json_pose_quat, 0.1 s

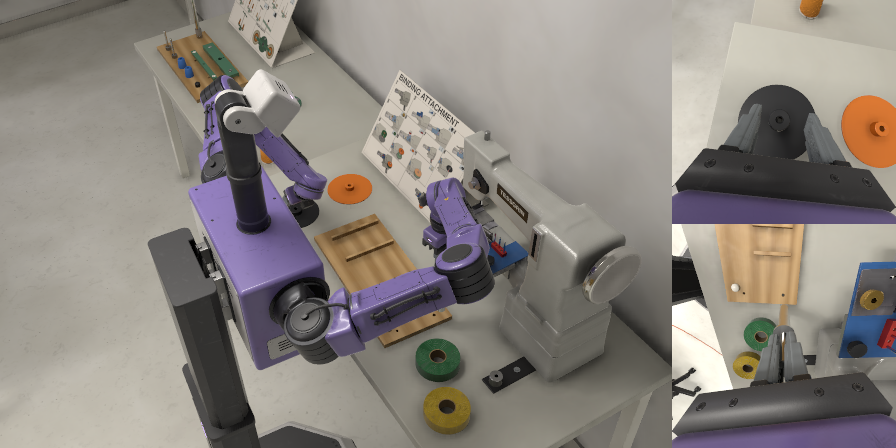R 480 -20 244, 0 0 -100, 97 24 0, 9. L 316 540 70, -1 65 -76, 100 2 0, 58. Base. Camera -204 -1096 1627, 26 67 -70, 91 -42 -6
{"right": {"position": [0.480, -0.020, 0.244], "rotation": [0.000, 0.618, 0.786, 0.002], "gripper": 0.009}, "left": {"position": [0.316, 0.540, 0.070], "rotation": [0.245, -0.657, -0.670, -0.244], "gripper": 0.058}, "base": [0.000, 0.000, 0.000]}

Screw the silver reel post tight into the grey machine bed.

{"right": {"position": [0.489, -0.080, 0.263], "rotation": [0.002, 0.472, 0.881, -0.002], "gripper": 0.000}, "left": {"position": [0.316, 0.540, 0.071]}}
